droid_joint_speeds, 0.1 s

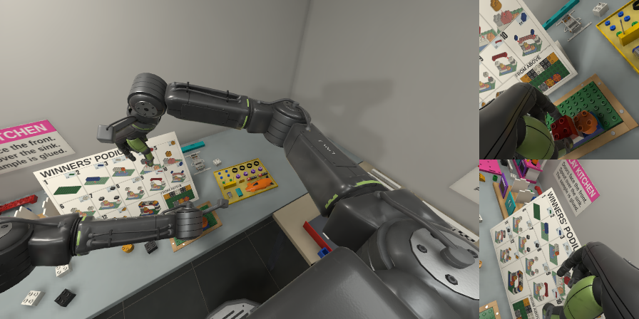R joints 86 20 -73 90 68 -73 28, 538 22 1092, 0 -1 -100, 76 65 0, 27, tips 15 17 124, 14 76 125, 7 43 74, -10 40 66, -21 39 60. L joints 79 6 -115 100 37 -79 113, 426 -46 844, -1 -1 -100, -100 -3 1, 14, tips 15 -26 124, 15 -66 125, 7 -45 62, -10 -43 56, -22 -42 51. Torso joints 469. Base. Camera 93 -41 1441, 62 -36 -70, -50 -87 0

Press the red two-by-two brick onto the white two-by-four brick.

[0.00, -0.01, 0.00, -0.03, 0.01, 0.01, -0.02, 0.72, 0.000, 0.000, 0.000, 0.000, 0.000, 0.000, 0.000, 0.000, 0.000, 0.000, 0.000, 0.000, 0.000, 0.000, 0.000, -0.01, -0.01, 0.00, -0.03, 0.00, 0.01, -0.01, 1.00, -0.014, 0.002, 0.008, 0.010, 0.011, -0.011, 0.000, 0.000, 0.000, 0.000, 0.000, 0.000, 0.000, 0.000, 0.000, -0.001, 0.000, 0.000, 0.00]
